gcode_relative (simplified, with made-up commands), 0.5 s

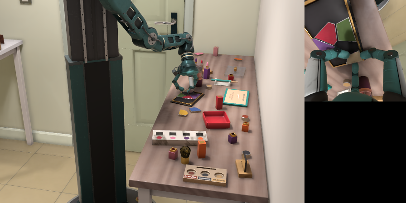R -40 425 11, 0 0 -100, -99 13 0, 30, tips 0 -25 137, 19 11 137, -20 11 137. Base. Camera 1456 -340 710, -85 33 -41, 36 93 0

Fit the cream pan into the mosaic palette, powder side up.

G91 G1 X0.0 Y0.0 Z0.0 A0.0 B0.0 C0.0 S33.5
M100 (thumb) 0.0 -6.2 2.2
M100 (index) 3.9 5.0 1.4
M100 (middle) -5.0 6.0 2.5
